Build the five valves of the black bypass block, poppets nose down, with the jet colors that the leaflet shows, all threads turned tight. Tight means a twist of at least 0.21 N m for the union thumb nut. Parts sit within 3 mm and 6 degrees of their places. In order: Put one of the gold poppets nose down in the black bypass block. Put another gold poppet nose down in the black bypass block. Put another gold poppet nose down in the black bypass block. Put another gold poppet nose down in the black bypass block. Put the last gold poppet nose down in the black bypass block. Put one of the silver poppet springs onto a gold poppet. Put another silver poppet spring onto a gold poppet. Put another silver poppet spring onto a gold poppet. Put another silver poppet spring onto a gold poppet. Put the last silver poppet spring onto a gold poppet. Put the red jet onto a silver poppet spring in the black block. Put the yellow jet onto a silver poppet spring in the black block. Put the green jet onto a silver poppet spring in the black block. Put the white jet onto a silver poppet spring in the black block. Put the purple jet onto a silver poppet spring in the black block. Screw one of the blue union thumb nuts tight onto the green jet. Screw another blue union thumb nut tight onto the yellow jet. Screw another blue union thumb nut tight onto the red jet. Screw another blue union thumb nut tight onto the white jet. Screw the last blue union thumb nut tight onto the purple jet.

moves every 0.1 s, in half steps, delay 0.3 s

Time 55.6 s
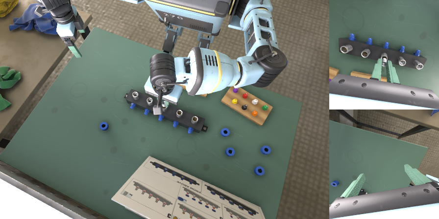C569 R414663381500600500492500600110e378629447 L497673323499600500407499537014e571632338

hold
L500504500
L498508502
L498512502
L500512500
L500510500
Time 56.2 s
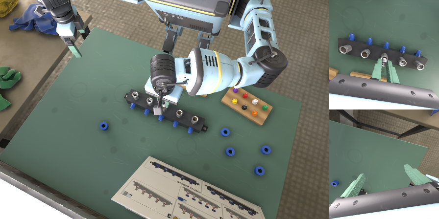C569 R414663381500600500492500600110e378629447 L497674323499600500407499537014e572633338

L500510500
hold
hold
hold
L500506500
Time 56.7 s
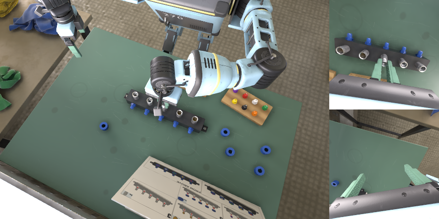C569 R414663381500600500492500600110e378629447 L497677323499600500407499537014e572635337

L500512500500502500514
hold
hold
hold
L500498500
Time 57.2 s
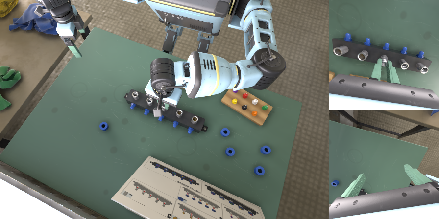C569 R414663381500600500492500600110e378629447 L497679323499600500407499537022e572636337

L500486500
L504470504
L524466526e524478502
L548472550e554480501
L568488569e572490502
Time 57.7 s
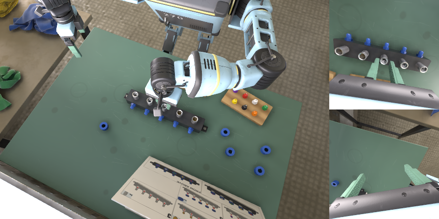C569 R414663381500600500492500600110e378629447 L497677323499600500407499537028e572635337

L575502576
L577514578
L577522578
L566536569
L553544556
